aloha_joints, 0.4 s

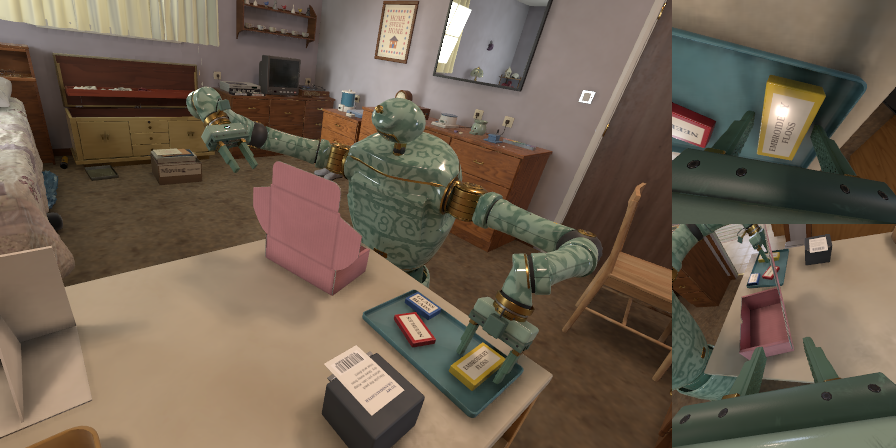R joints 125 54 -74 75 -77 109 -90, 613 -238 241, 1 80 -61, 100 -2 0, 50. L joints 118 79 -89 99 -118 94 -23, 587 453 20, 27 -8 -96, 27 96 0, 74. Torso joints 92. Base. Camera 1215 465 550, -75 -49 -45, -59 80 13
[2.061, 1.373, -1.561, 1.726, -2.052, 1.639, -0.406, 0.68, 2.189, 0.936, -1.292, 1.313, -1.350, 1.895, -1.563, 0.45, 0.092, 0.000, 0.000, 0.000]

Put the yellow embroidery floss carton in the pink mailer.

[2.061, 1.374, -1.560, 1.727, -2.054, 1.641, -0.401, 0.55, 2.189, 0.936, -1.292, 1.314, -1.350, 1.895, -1.563, 0.45, 0.092, 0.000, 0.000, 0.000]
